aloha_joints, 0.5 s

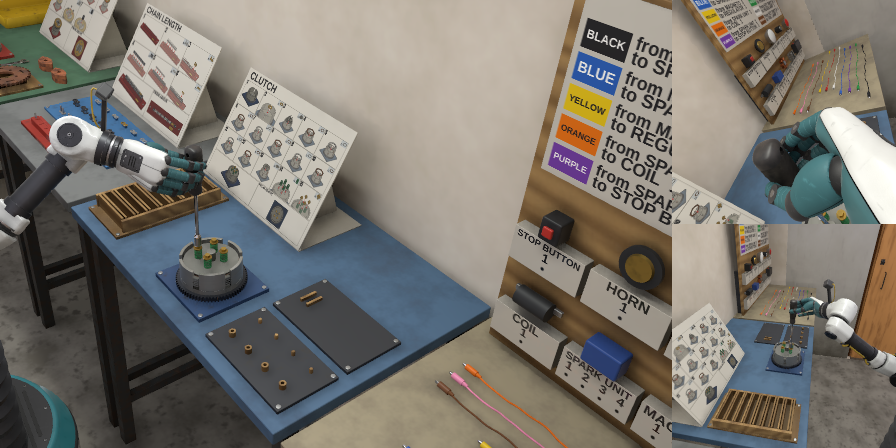R joints 9 18 118 -27 -67 113, 526 -389 1149, 92 5 -39, 8 -100 6, 25, tips 15 27 124, 21 66 125, 4 68 126, -12 65 121, -28 64 109. Torso joints 432. Base. Camera 63 -1514 1852, 48 67 -57, 84 -54 7
[0.160, 0.311, 2.051, -0.466, -1.167, 1.964, 0.26, 0.015, 0.027, 0.124, 0.021, 0.066, 0.125, 0.004, 0.068, 0.126, -0.012, 0.065, 0.121, -0.028, 0.064, 0.109, 0.432, 0.000, 0.000, 0.000]

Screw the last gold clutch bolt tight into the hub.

[0.184, 0.229, 2.002, -0.603, -1.176, 1.996, 0.11, 0.015, 0.055, 0.114, 0.021, 0.049, 0.119, 0.004, 0.058, 0.122, -0.011, 0.060, 0.120, -0.027, 0.064, 0.109, 0.432, 0.000, 0.000, 0.000]
